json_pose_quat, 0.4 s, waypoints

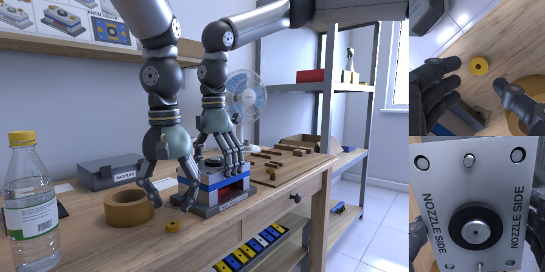R 510 55 849, -1 0 -100, -100 0 1, 103, tips 0 -62 145, 23 59 147, 0 59 147, -23 59 147. L 468 229 826, -2 -3 -100, 71 70 -4, 36, tips 0 28 145, 23 -26 147, 0 -26 147, -23 -26 147. Base. Camera 116 492 1017, 69 -70 -15, -71 -70 -2
{"right": {"position": [0.510, 0.055, 0.849], "rotation": [0.005, 0.705, -0.709, -0.003], "gripper": 0.103, "thumb": [0.000, -0.062, 0.145], "index": [0.023, 0.059, 0.147], "middle": [0.000, 0.059, 0.147], "ring": [-0.023, 0.059, 0.147]}, "left": {"position": [0.468, 0.229, 0.826], "rotation": [0.004, -0.388, -0.922, 0.018], "gripper": 0.036, "thumb": [0.000, 0.028, 0.145], "index": [0.023, -0.026, 0.147], "middle": [0.000, -0.026, 0.147], "ring": [-0.023, -0.026, 0.147]}, "base": [0.000, 0.000, 0.000]}

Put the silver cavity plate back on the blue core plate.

{"right": {"position": [0.510, 0.055, 0.847], "rotation": [0.004, 0.706, -0.709, -0.003], "gripper": 0.106, "thumb": [0.000, -0.063, 0.145], "index": [0.023, 0.060, 0.147], "middle": [0.000, 0.060, 0.147], "ring": [-0.023, 0.060, 0.147]}, "left": {"position": [0.468, 0.229, 0.827], "gripper": 0.037, "thumb": [0.000, 0.027, 0.145]}}
